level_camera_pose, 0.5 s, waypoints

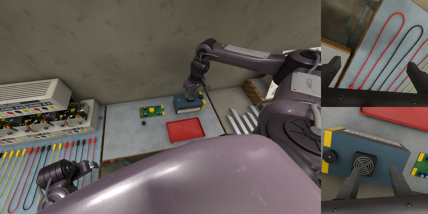R 183 565 445, 0 100 0, -87 0 -49, 46. L -355 615 24, -18 98 3, -83 -13 -55, 110. Base. Camera 747, 0 85 53, 100 0 0
R546641361500600500413500451046 L411654256482598503417487445110 B500500500

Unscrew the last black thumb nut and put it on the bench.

R567640369500600500404500529046
